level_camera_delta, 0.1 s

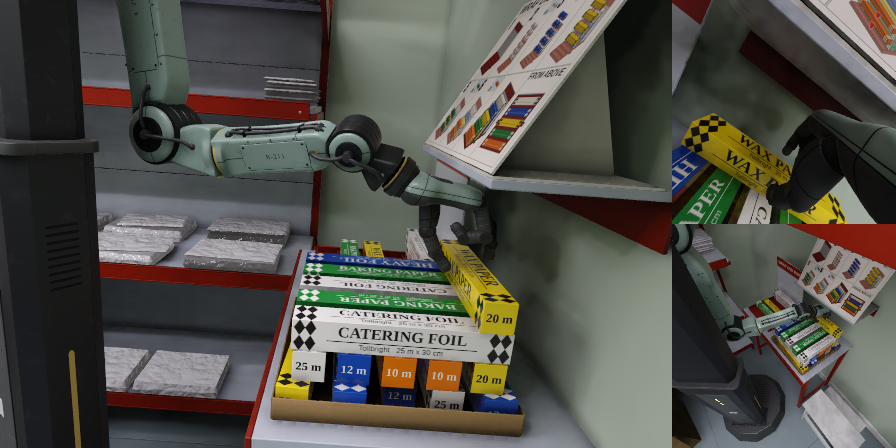R 230 227 738, 36 93 0, 93 -36 -2, 34, tips 19 20 148, 19 93 150, 8 53 90, -13 48 80. Base. Camera 1210, 2 25 97, 100 -7 0

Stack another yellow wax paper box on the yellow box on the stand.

R506501498499500500499t500500500i500500500m500500500r500500500 B500500500
